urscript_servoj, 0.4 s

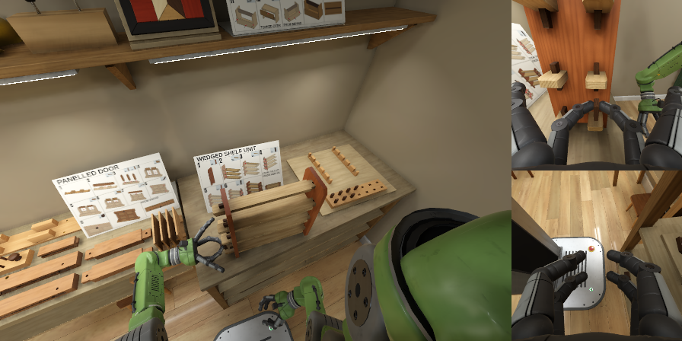R joints 36 -27 31 33 62 -85 -35, 183 -94 644, 0 70 -71, 100 0 0, 30, tips 18 -23 146, 18 23 146, -18 23 146, -18 -23 146. L joints 11 -2 24 43 123 -122 16, 427 17 913, 0 -100 -7, -100 0 0, 126, tips 18 102 130, 18 -101 130, -18 -10 146, -18 10 146. Torso joints 817. Base. Head -18 48. Camera 108 -24 1662, 64 -21 -74, -31 -95 0
servoj([0.6233, -0.4685, 0.5419, 0.5695, 1.0749, -1.4776, -0.6045]) # right
rq_move(195) # right
set_thumb([0.018, -0.023, 0.146]) # right
set_index([0.018, 0.023, 0.146]) # right
set_middle([-0.018, 0.023, 0.146]) # right
set_ring([-0.018, -0.023, 0.146]) # right
servoj([0.1981, -0.0381, 0.4271, 0.7475, 2.1537, -2.1301, 0.2781]) # left
rq_move(0) # left
set_thumb([0.018, 0.102, 0.130]) # left
set_index([0.018, -0.101, 0.130]) # left
set_middle([-0.018, -0.010, 0.146]) # left
set_ring([-0.018, 0.010, 0.146]) # left
set_torso([0.817])
set_base([0.000, 0.000, 0.0000])
set_head([-0.3149, 0.8365])

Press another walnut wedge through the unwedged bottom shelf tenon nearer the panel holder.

set_thumb([0.018, -0.024, 0.146]) # right
set_index([0.018, 0.022, 0.146]) # right
set_middle([-0.018, 0.022, 0.146]) # right
set_ring([-0.018, -0.024, 0.146]) # right
servoj([0.1494, -0.0480, 0.4206, 0.7628, 2.1236, -2.0505, 0.2373]) # left
set_thumb([0.018, 0.101, 0.130]) # left
set_middle([-0.018, 0.003, 0.140]) # left
set_ring([-0.018, -0.005, 0.139]) # left
